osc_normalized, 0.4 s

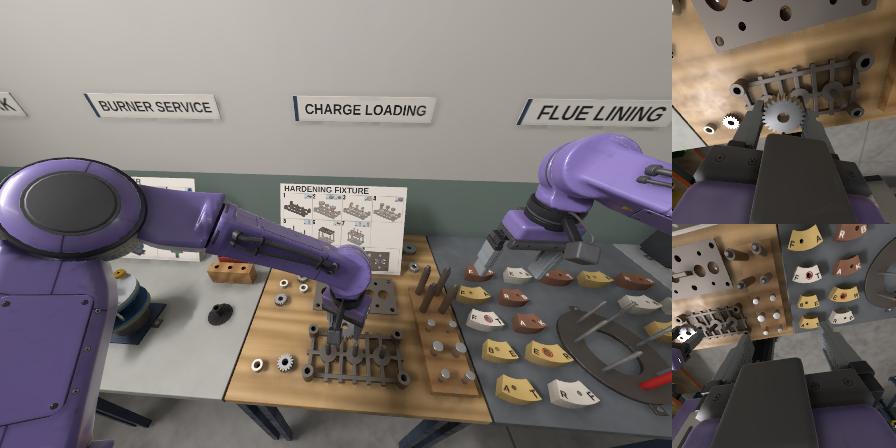R 440 -311 1143, 0 0 -100, 0 -100 0, 94. L 398 1 959, 0 0 -100, -39 -92 0, 55. Base. Camera 136 5 1484, 77 5 -63, 7 -100 0

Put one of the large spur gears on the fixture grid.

[0.000, 0.000, 0.000, 0.000, 0.000, 0.000, -1.00, -0.113, -0.443, -0.015, -0.001, 0.005, -0.077, 0.04, 0.000, 0.000, 0.000]
